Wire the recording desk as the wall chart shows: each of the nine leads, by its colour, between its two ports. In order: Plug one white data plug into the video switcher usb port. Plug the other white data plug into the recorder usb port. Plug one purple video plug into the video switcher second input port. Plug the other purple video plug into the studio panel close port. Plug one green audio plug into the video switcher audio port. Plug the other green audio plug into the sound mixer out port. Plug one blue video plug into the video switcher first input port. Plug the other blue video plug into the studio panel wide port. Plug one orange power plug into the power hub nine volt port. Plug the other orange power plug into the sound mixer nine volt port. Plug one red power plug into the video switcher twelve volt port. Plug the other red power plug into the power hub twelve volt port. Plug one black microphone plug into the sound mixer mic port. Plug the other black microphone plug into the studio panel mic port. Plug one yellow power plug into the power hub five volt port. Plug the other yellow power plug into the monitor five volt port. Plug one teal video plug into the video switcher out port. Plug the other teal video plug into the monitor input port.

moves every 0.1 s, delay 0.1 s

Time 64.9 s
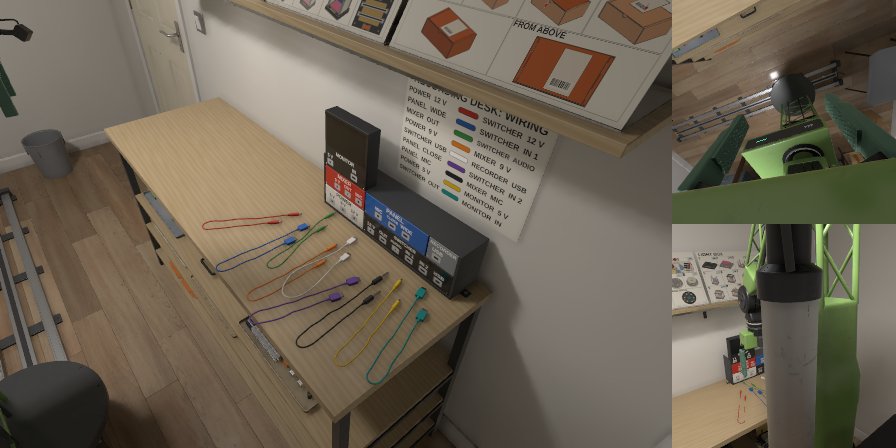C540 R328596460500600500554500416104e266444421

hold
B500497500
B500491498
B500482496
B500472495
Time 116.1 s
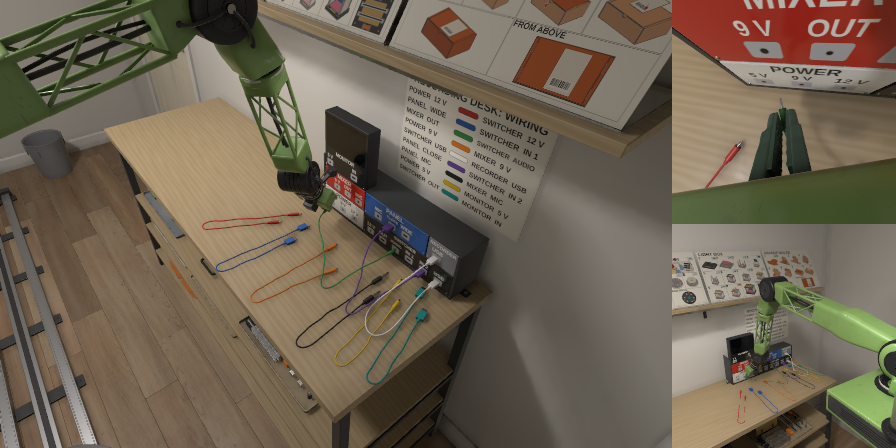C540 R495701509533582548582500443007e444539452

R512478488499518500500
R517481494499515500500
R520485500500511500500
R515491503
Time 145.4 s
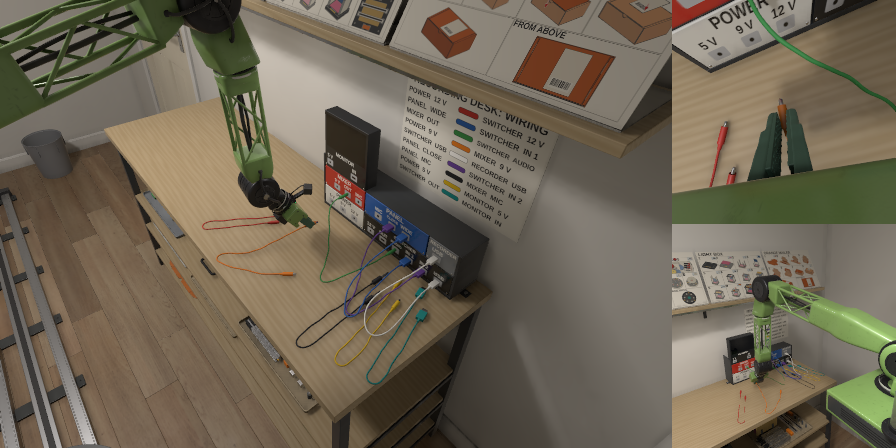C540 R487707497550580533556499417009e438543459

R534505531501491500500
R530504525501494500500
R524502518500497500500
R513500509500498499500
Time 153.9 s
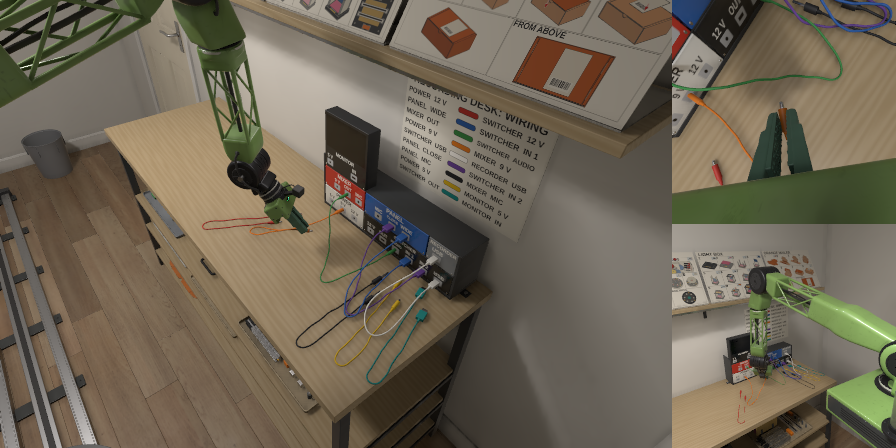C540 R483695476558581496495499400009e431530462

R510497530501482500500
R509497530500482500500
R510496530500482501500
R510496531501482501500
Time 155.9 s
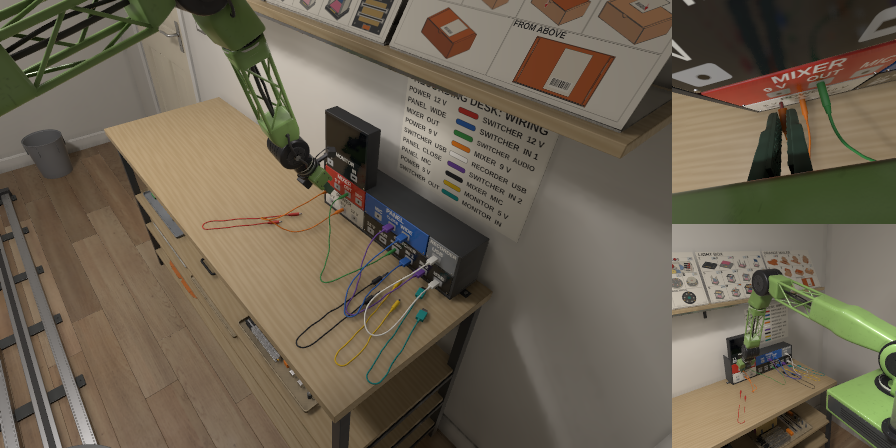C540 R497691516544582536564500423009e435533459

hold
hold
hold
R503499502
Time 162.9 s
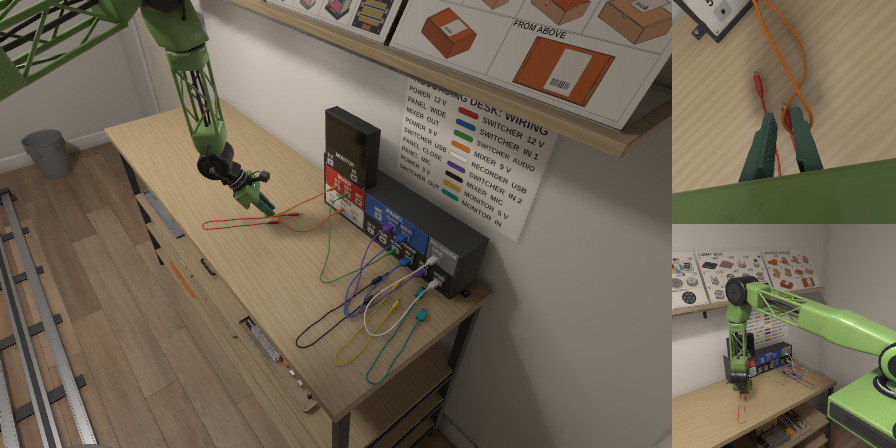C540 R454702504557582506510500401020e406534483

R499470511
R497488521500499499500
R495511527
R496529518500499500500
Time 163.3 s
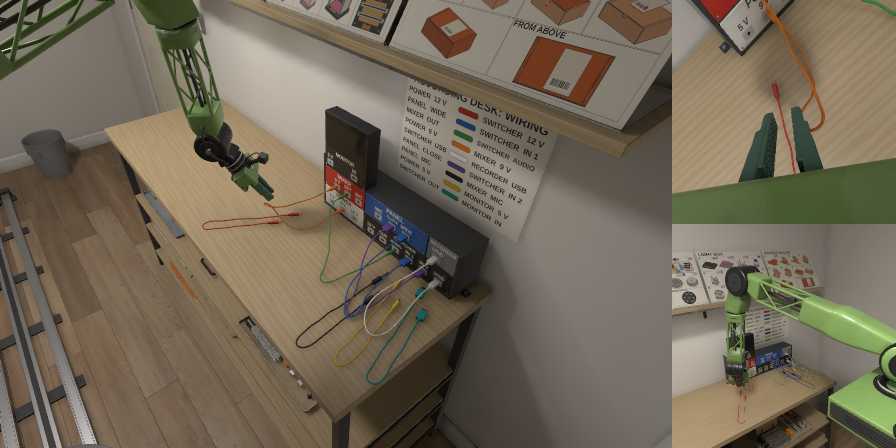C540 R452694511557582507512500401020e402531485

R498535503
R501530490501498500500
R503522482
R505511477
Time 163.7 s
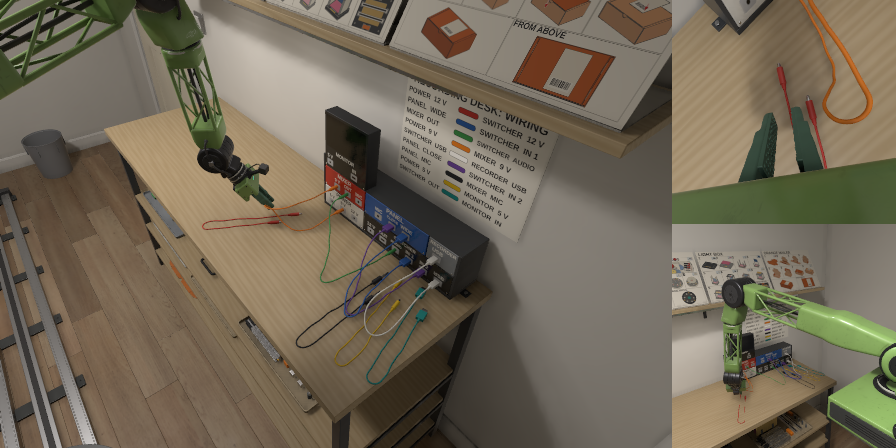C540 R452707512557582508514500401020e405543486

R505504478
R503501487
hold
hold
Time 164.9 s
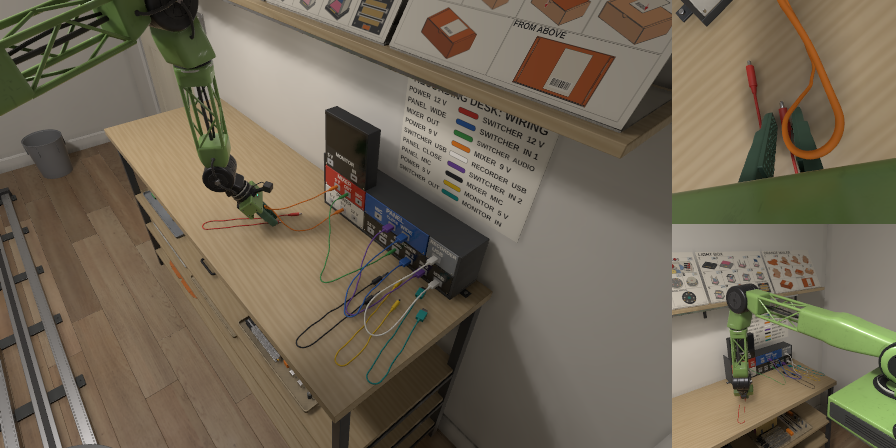C540 R455715504557582508515500401020e410548485

hold
R500500500500500500480
hold
hold
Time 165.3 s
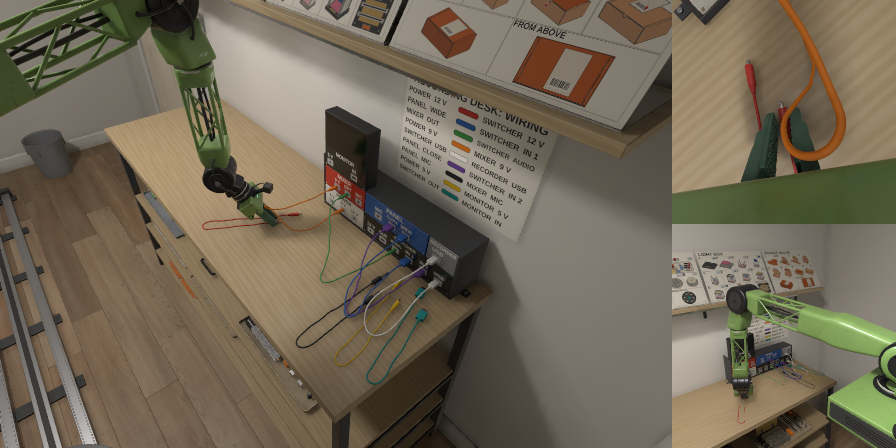C540 R455715504557582508515500401010e410548485

hold
hold
hold
R495499501
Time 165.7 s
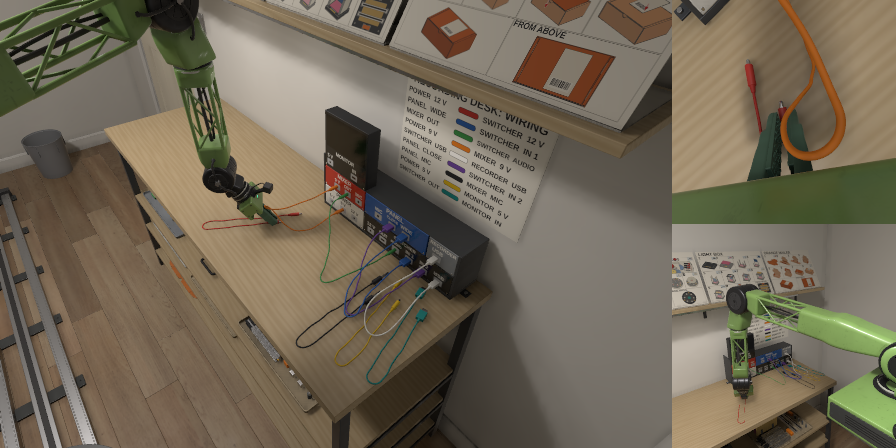C540 R455715504557582508515500401009e410548485

R484497503
R482497504
hold
hold
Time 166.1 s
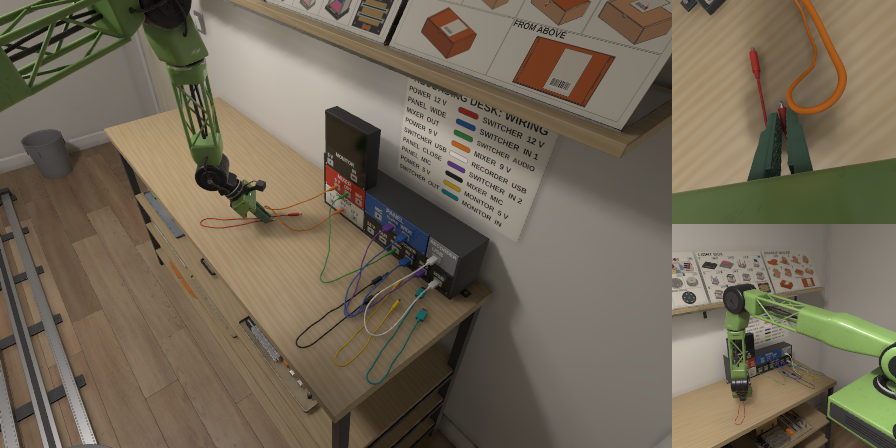C540 R449714506557582508515500401009e405547487

hold
hold
R499500500
R502500498 B500500501
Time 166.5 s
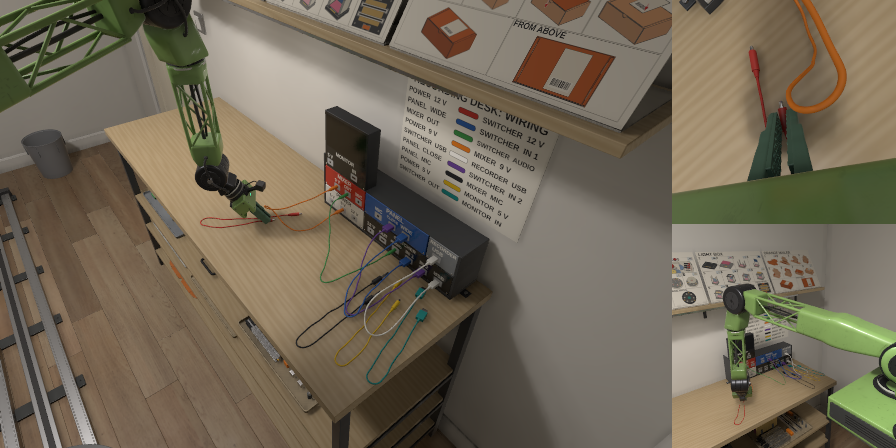C540 R450714505557582508515500401009e406547487

R507500495500501500500 B500500504
R512500490500502500500 B500500509
R515500486500503500500 B500500514
R518500483500503500500 B500500517
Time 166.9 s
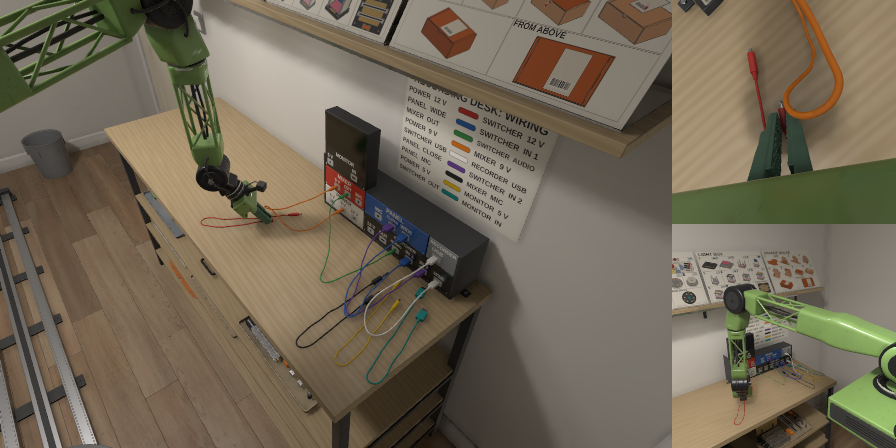C540 R450714505557582508515500401009e406547487

R521500481500504500500 B500500518
R522500481500504500500 B500500519
R521499482500503500500 B500500518
R519500484500503500500 B500500516
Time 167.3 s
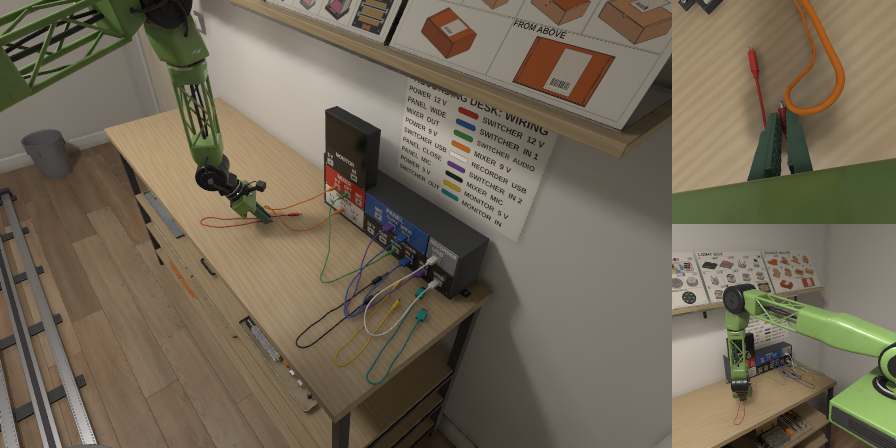C540 R450714505557582509515500401009e406547487

R516500487500503500500 B500500513
R510500491 B500500509
R504500496 B500500505
hold
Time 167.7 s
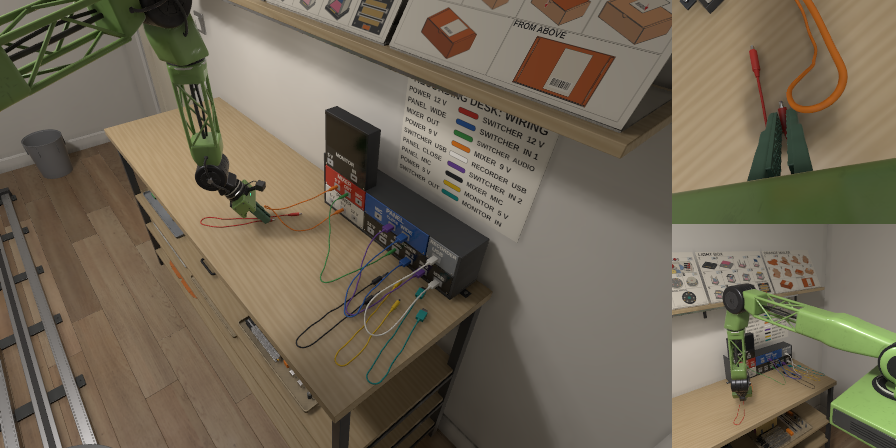C540 R449714506557582509515500401009e406547488

hold
hold
hold
R493492501
R487482502500501500500
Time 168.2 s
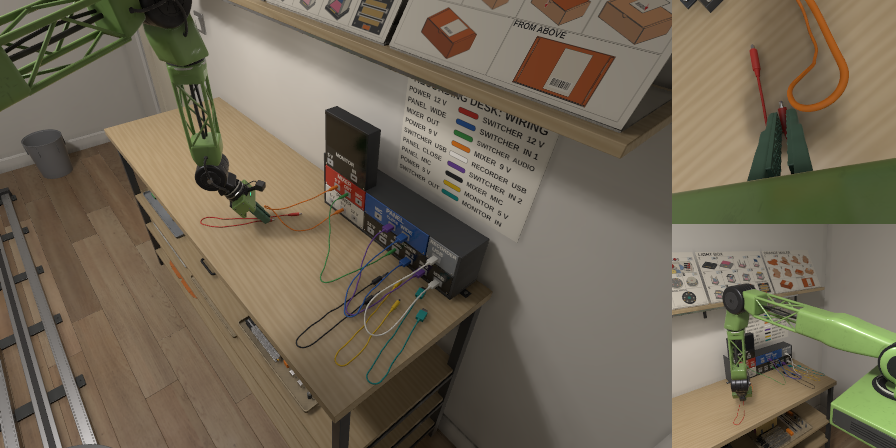C540 R448713506557582509515500401009e405546488

R490470502
R497462500500499500500
R506457497500496500500
R513456494500494500500
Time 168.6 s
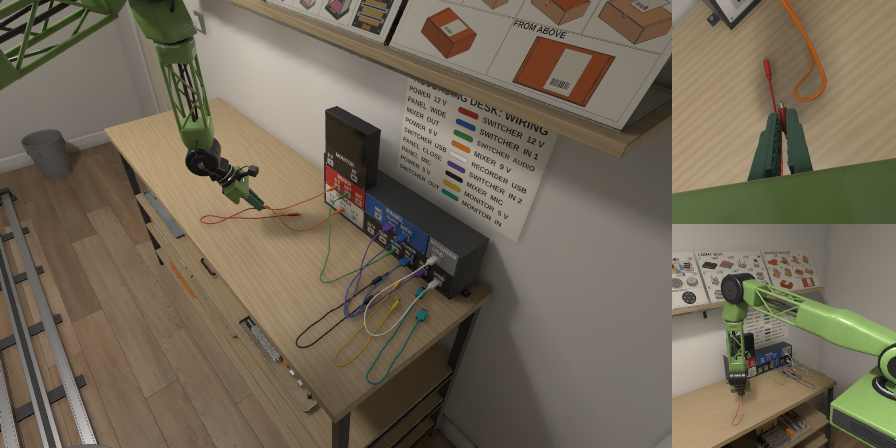C540 R447697506557582510518500402009e402530485

R525464489500494500500
R536474484500493500500
R542485481500492501500
R543493479500492500500
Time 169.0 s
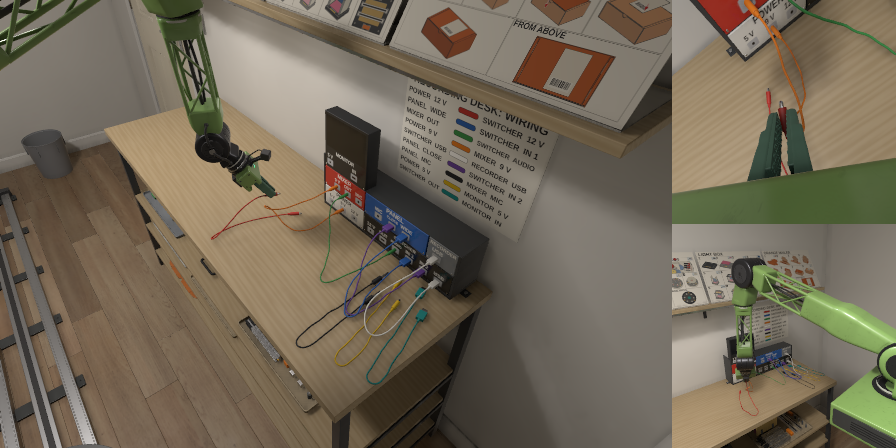C540 R461684499555582516528500404009e414519472

R544498479500492500500
R545499479500492500500
R545499478500492500500
R544500479500492500500
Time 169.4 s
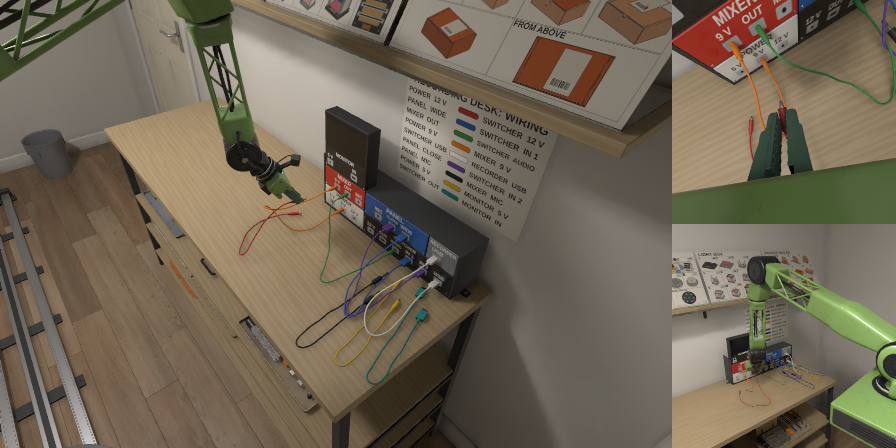C540 R481684490553582523540500408009e430519458

R544501479501492500500
R545502479501492500500
R544506480500492500500
R543512485500492500500
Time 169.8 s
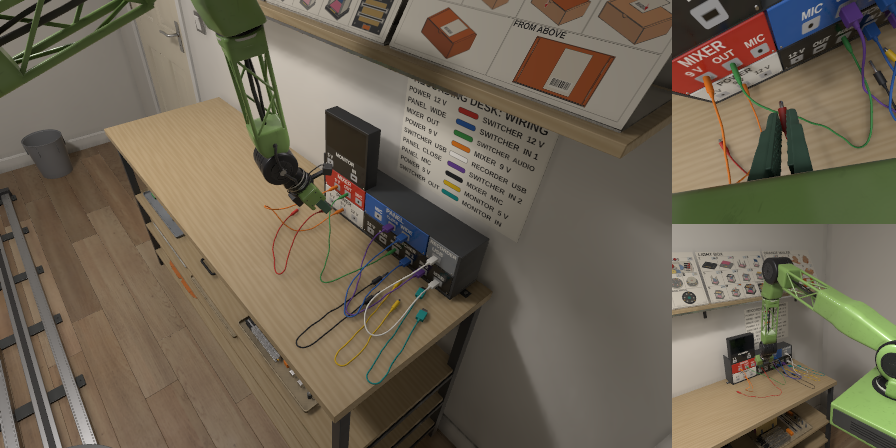C540 R501685481549582529551500414009e445522443

R539523492500492500500
R534532498500492500500
R525539506501493499500
R518540511501494499500
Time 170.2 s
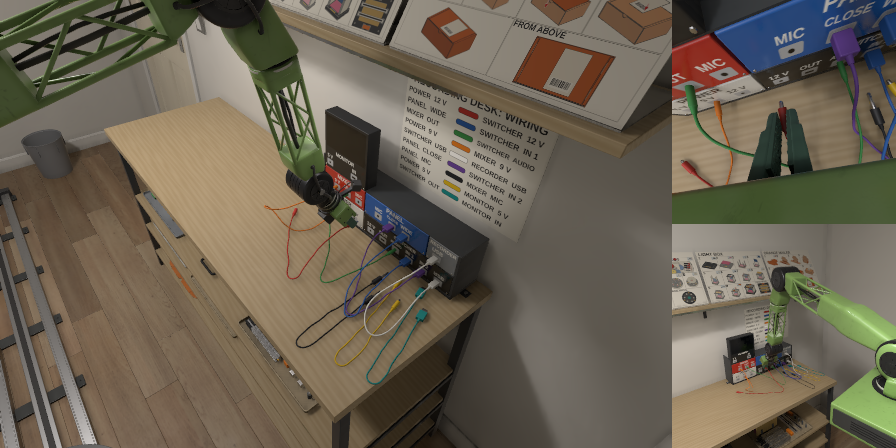C540 R516698480545582535561500421009e456537437

R515532514
R514520513500498500500
R508509508500499500500
hold
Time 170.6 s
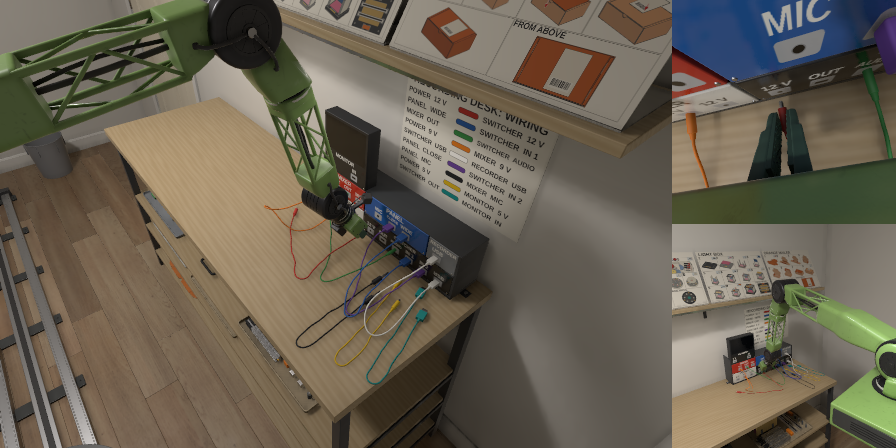C540 R522709485544582537564500423009e458549438

hold
hold
R502500502
R505500504500501500500
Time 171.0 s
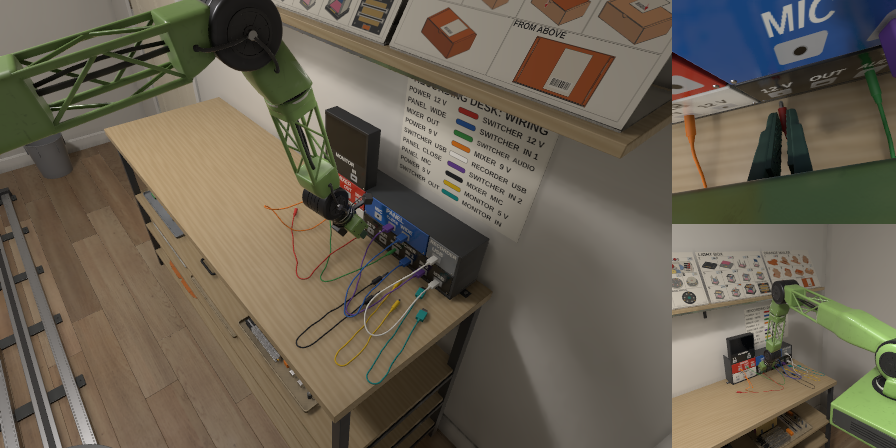C540 R522708486544582537564500423009e458549438

R506500505
R506500505
R506500504
R506500506
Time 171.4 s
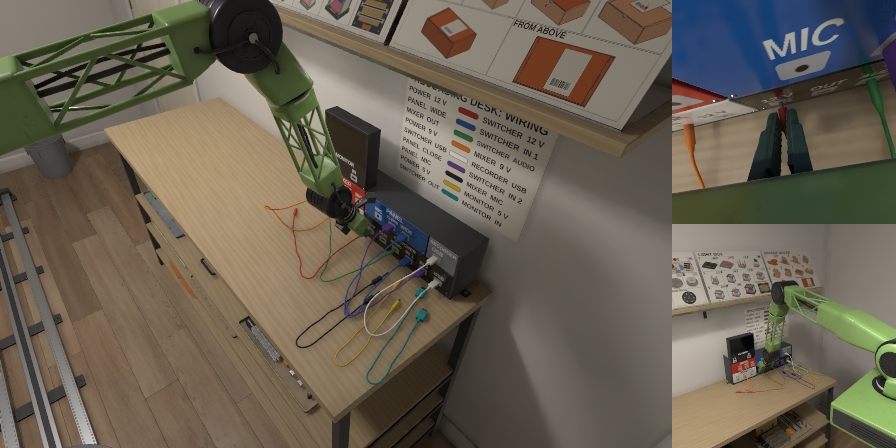C540 R524709487544582536563500422009e458551438

R507499506
R507499507
R507500506
R504499504
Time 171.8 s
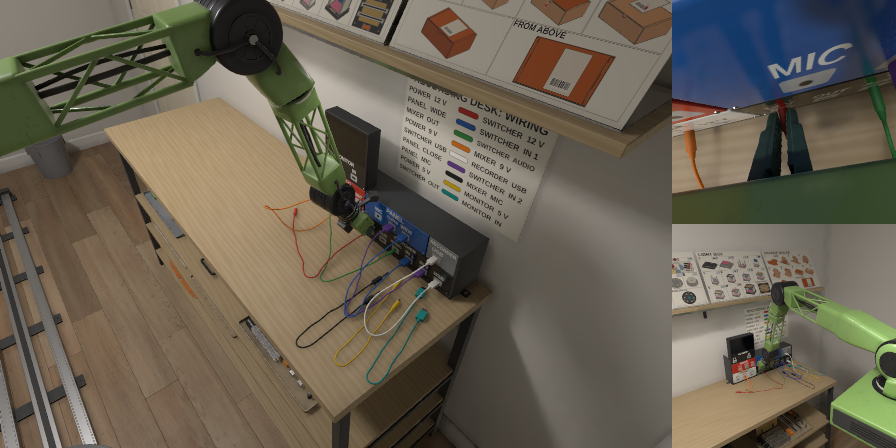C540 R526709488544583535563500422009e458551439

R501499502
R499499500
R498499500
hold
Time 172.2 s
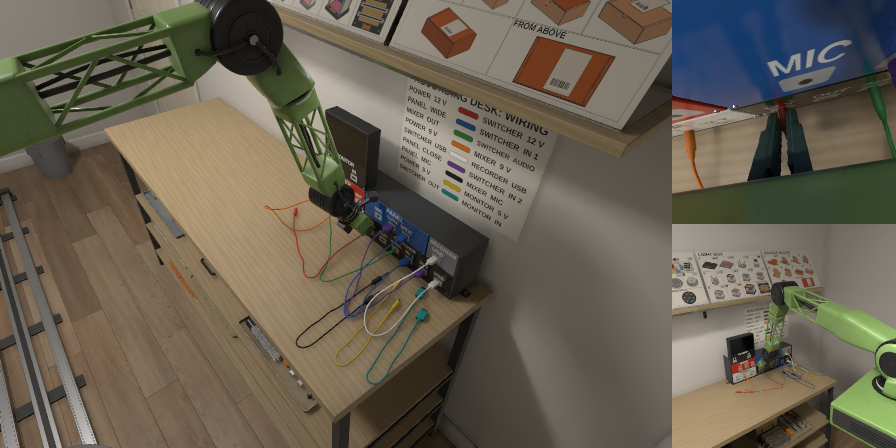C540 R526709488545582536563500422009e458551439

hold
R498499500500500500511
hold
hold
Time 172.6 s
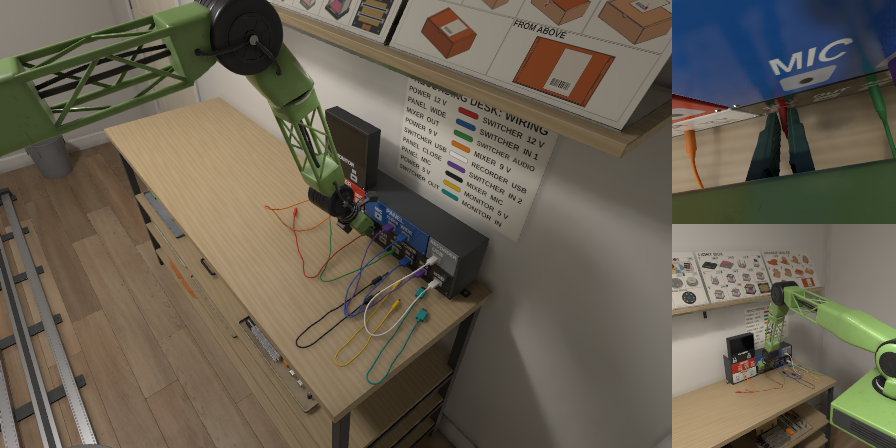C540 R525708488545582536563500422020e458551439

hold
R496495497
R490483494
R482472494500497500500
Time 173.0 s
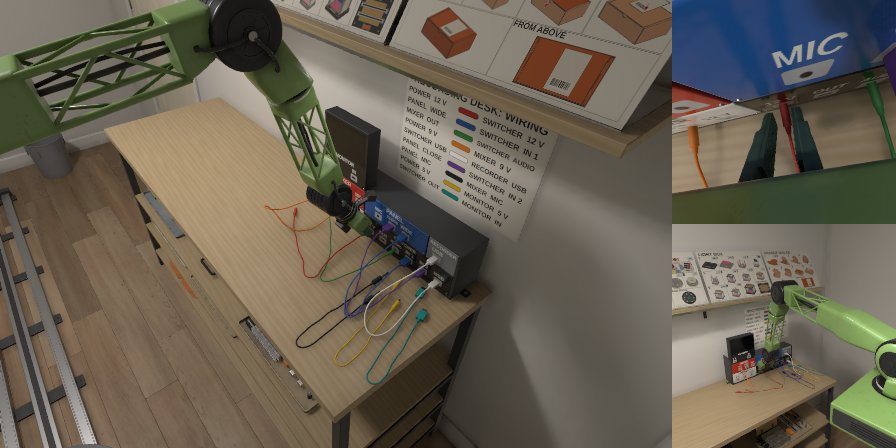C540 R523705487545582536563500422020e457547438

R474467497500493500500
R467467502500490500500
R461469508500487500500
R457474515500485501500
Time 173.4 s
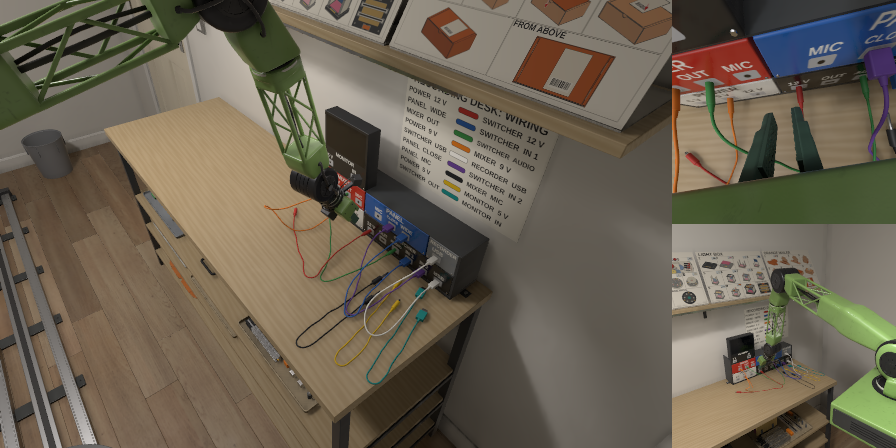C540 R509691487540581542574499432020e452530438

R456481522500484501500
R457487529500484500500
R457492533500484500500
R458497535500483501500
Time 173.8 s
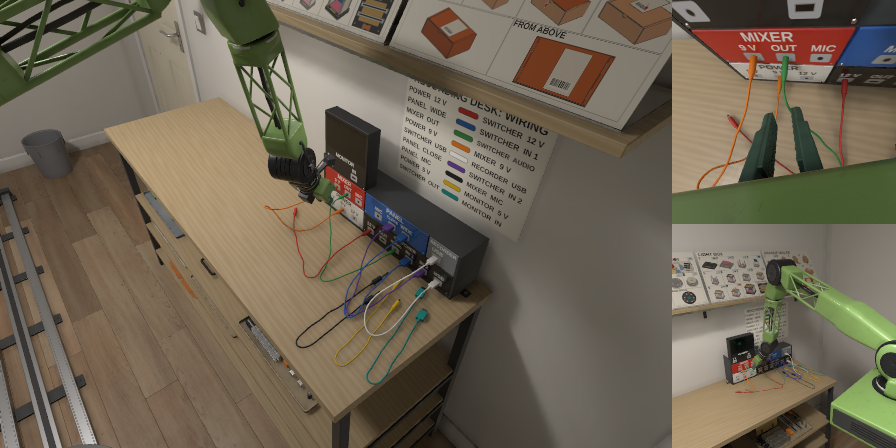C540 R489684499528582550588499452020e444522445

R460501536500483501500
R461506536500484500500
R462513535500484500500
R470525527500485501500
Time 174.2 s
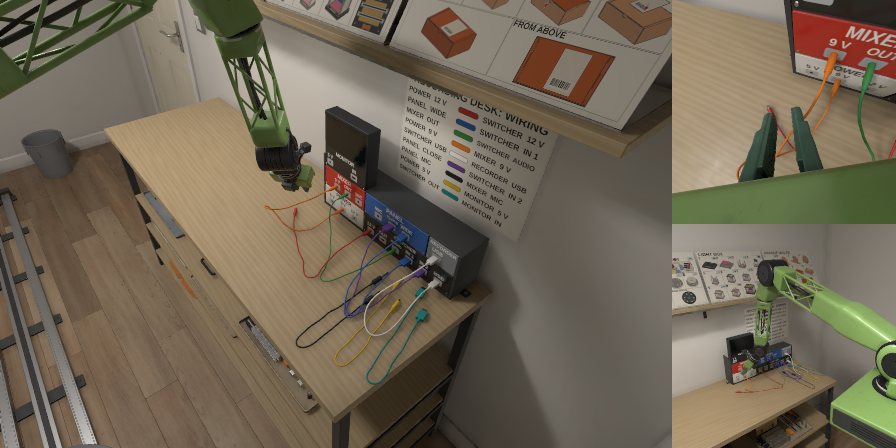C540 R471687515515582555597499475020e436525455

R483539515501486501500
R493542507501488500500
R499535503500490500500
R501523502500494500500
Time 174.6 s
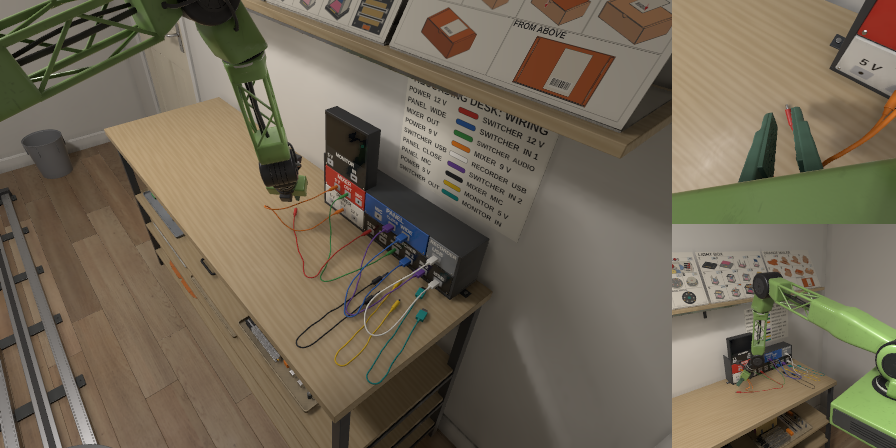C540 R467703519504582557600500494020e439541459

hold
hold
hold
hold
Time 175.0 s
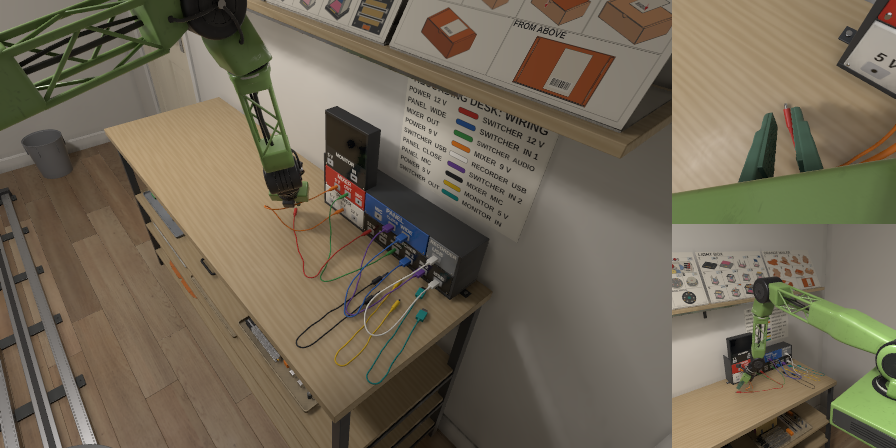C540 R467705519503582557600500496020e440543459

R501507501
R501512501
R501514502
R500513501
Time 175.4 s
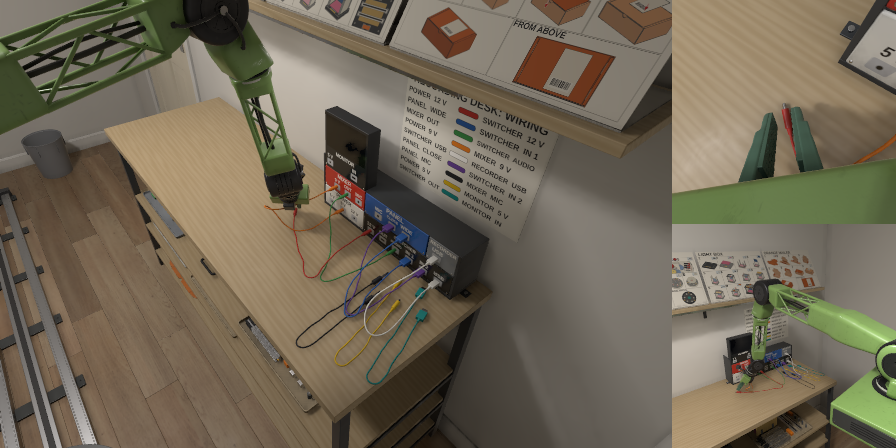C540 R467710520503582557600500496020e440547460

R500512501
R501511501
R500508500
R500504499
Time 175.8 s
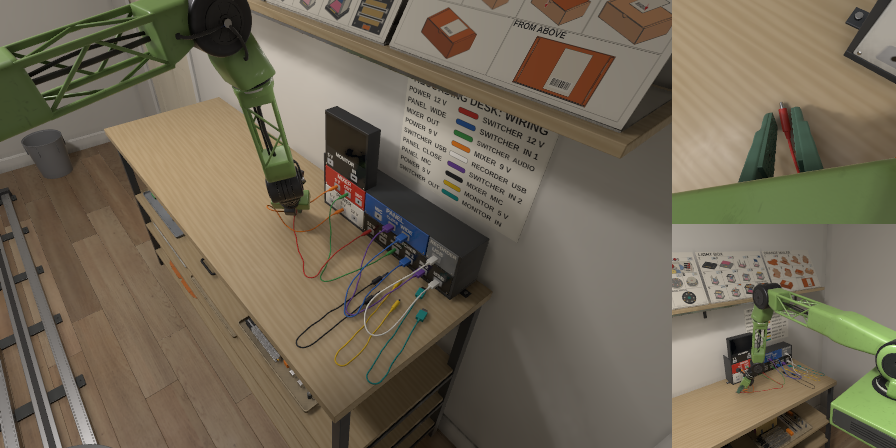C540 R467714520503582557600500496020e441552460

R500501500
R500500500500500500480
hold
hold
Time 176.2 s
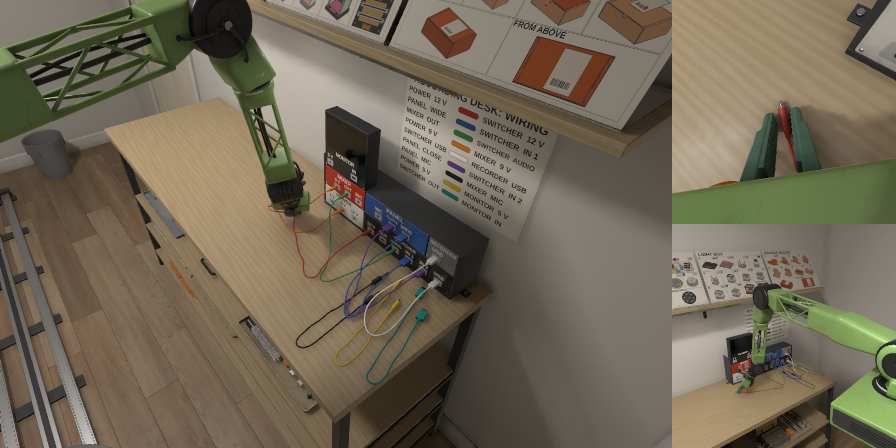C540 R467715520503582557600500496014e441552460

hold
hold
hold
R499498500
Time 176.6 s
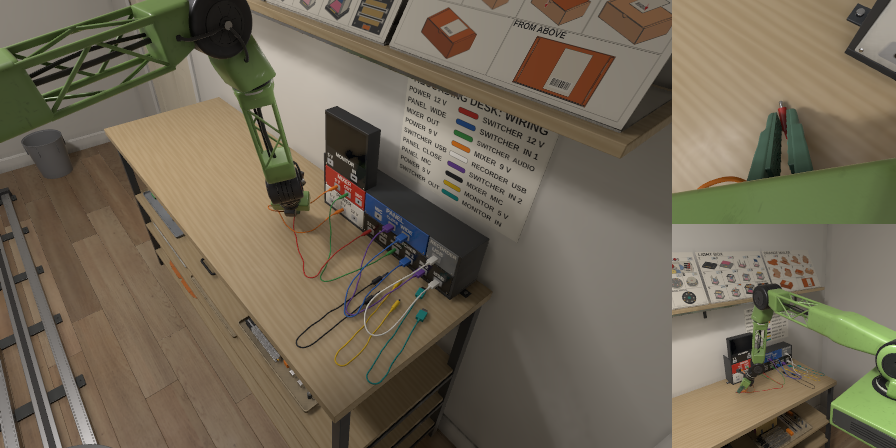C540 R467714520503582557600500496009e441552460

R495486501
R490473501
R482467498500502500500
R475470494500505501500
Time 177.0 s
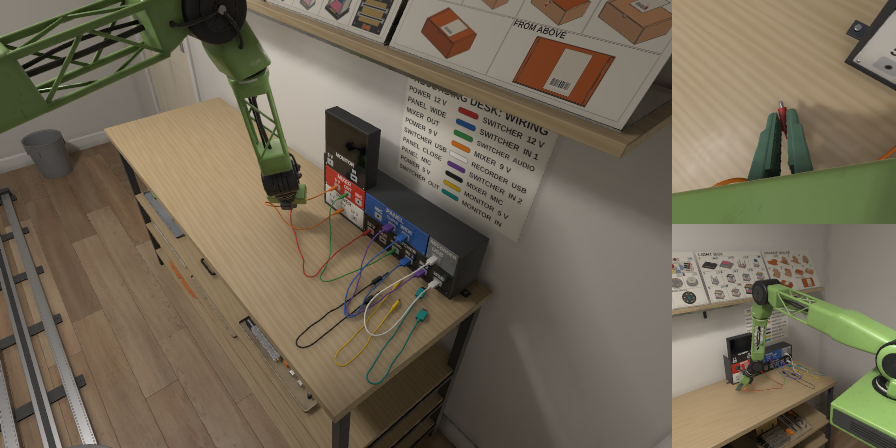C540 R463705520504582558600500494009e437542461

R469481488500506501500
R464492483500506500500
R462499481500506500500
R464502478500507500500
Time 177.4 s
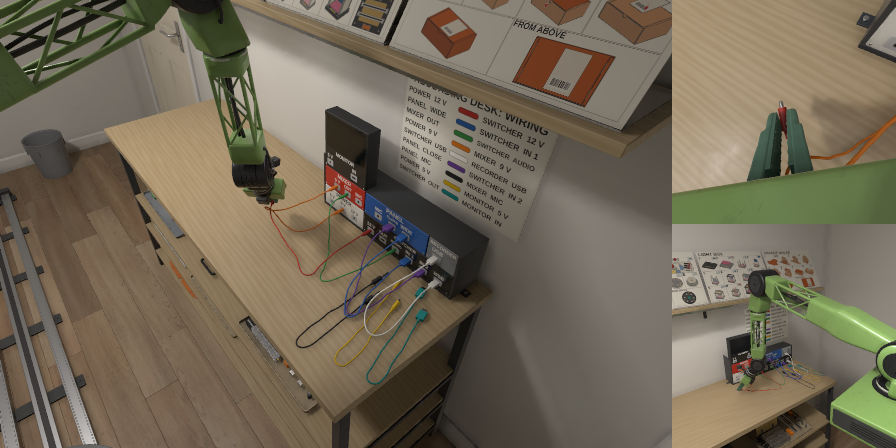C540 R448699513509582557599500484009e431533464

R472504472500507500500
R483504465500507500500
R500504461500508501500
R514503461500508501500
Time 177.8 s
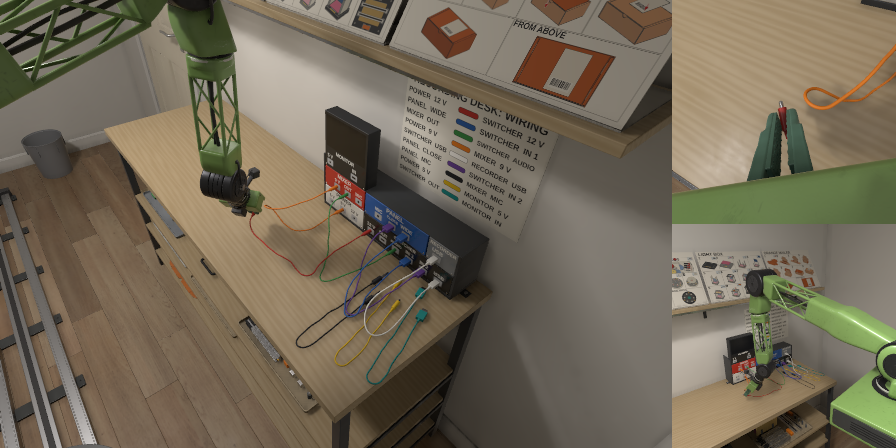C540 R440701498516581556596500473009e432534463

R523503462499507500500
R526503463499507500500
R525503464500508500500
R524501466500508500500
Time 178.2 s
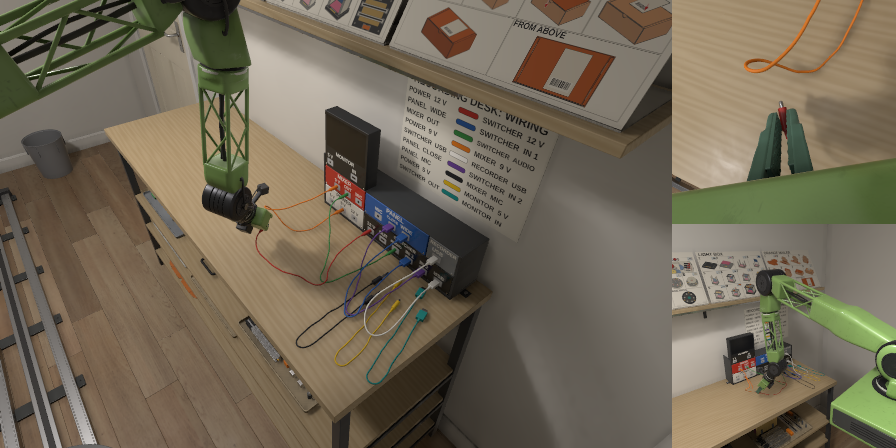C540 R451702481522582553592500462009e443535452

R521494471500507500500
R518484477500507500500
R518470487500508500500
R522460497500509500500
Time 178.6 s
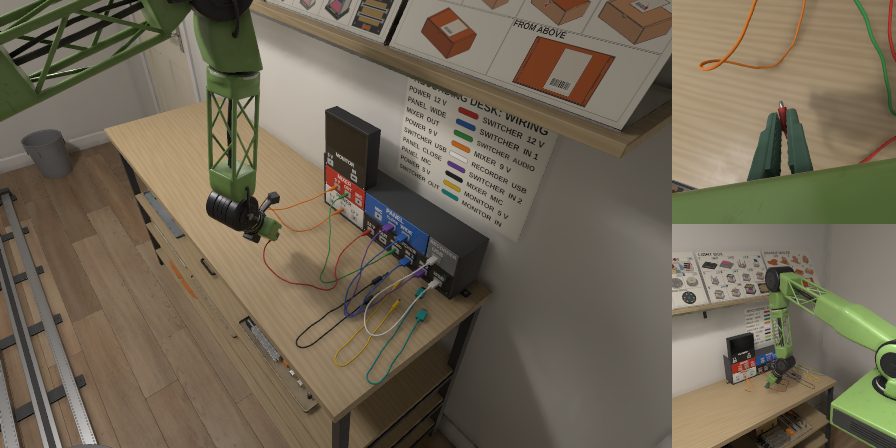C540 R460695471528581551587501451009e448528443

R532466508499510500500
R542479518499510500500
R547490524500509500500
R547496526500509499500
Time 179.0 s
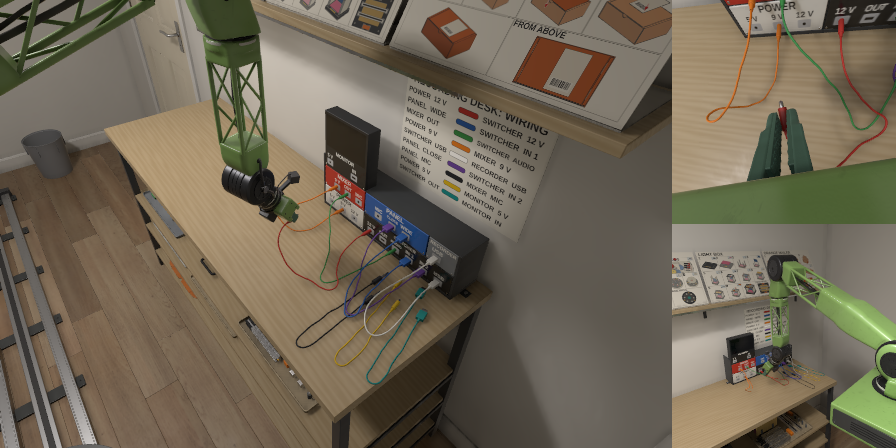C540 R478684478534582546580501439009e445517441

R547503527500509499500
R545511528500509500500
R541521525500509500500
R536530522500508499500
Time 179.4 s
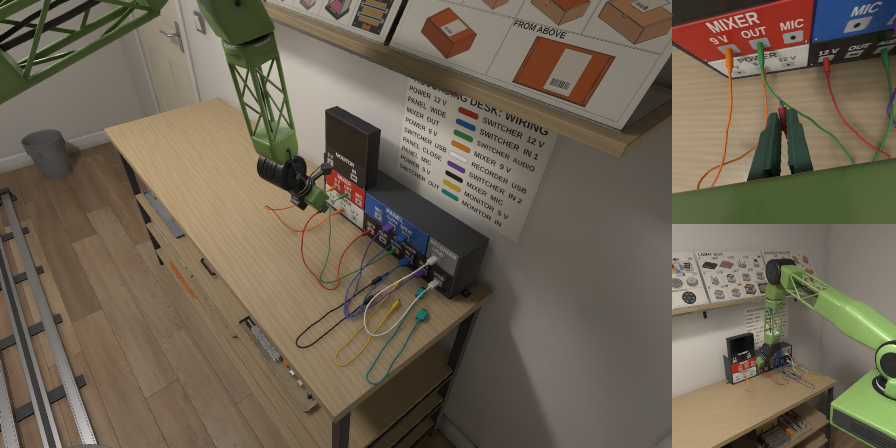C540 R497689490540582540570501429009e446526444

R528540519500507499500
R521544515500506499500
R517535513
R515523512
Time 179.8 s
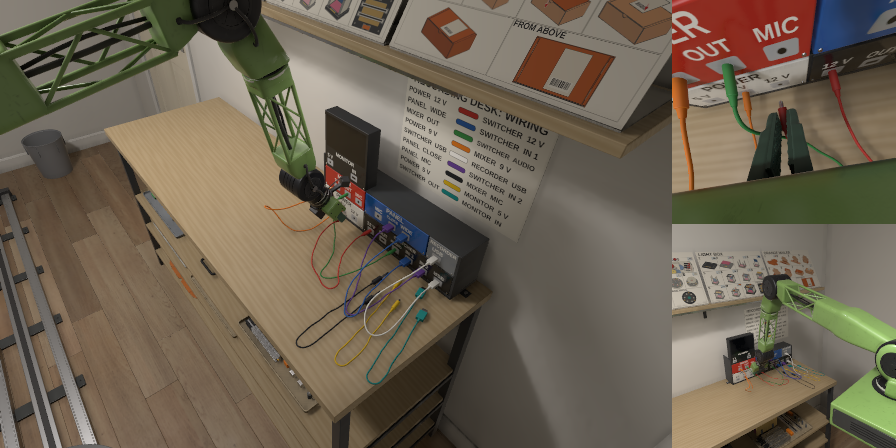C540 R508706498544582537564500423009e449545449

R509511507
R502504502
R500500500
hold
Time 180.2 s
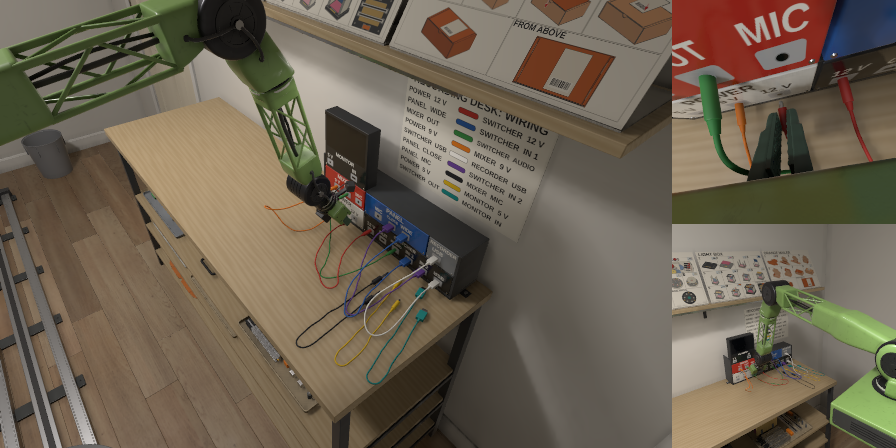C540 R510708500544582537564500423009e449549450

R501501500500501500500
R502500502500502500500
R504500504500502500500
R506500504
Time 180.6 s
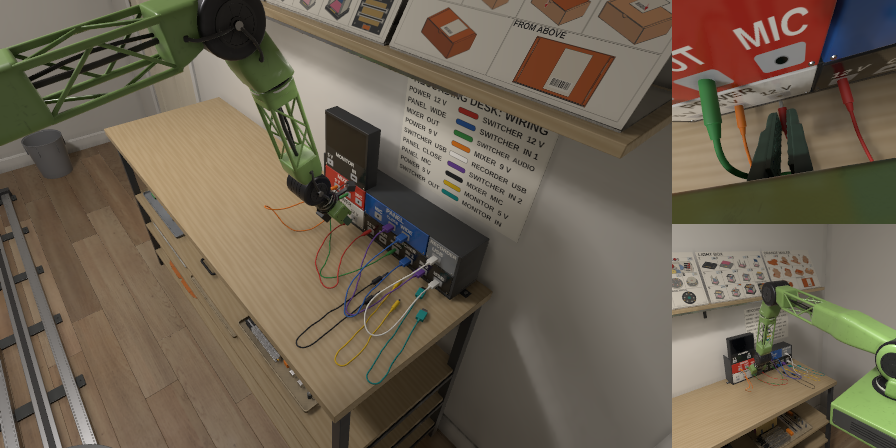C540 R511708500545582536563500422009e449549450

R506500504
R505500504
R507500505
R508500506
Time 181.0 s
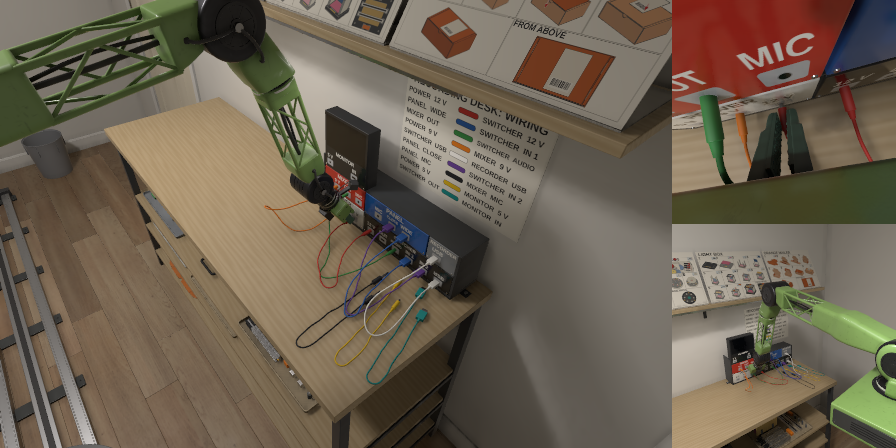C540 R513708502544582535562500422009e449550450

R508500506
R506500505
hold
R502500502
